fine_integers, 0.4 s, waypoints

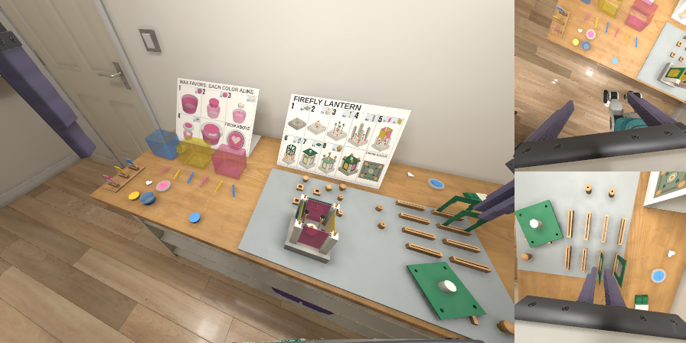R 380 -645 122, 1 0 -100, 92 -38 0, 18. L 331 290 403, 0 0 -100, 18 -98 0, 128. Base. Camera 151 -3 542, 70 -3 -72, -4 -100 0
37967,-64470,12247,-26116,-17461,-98,1791,33071,29022,40318,-31264,-2878,47,12800,0,0,0

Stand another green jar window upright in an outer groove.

37979,-64505,11451,-26099,-17515,-53,0,33067,29023,40320,-31264,-2879,46,12800,-1,-1,-1
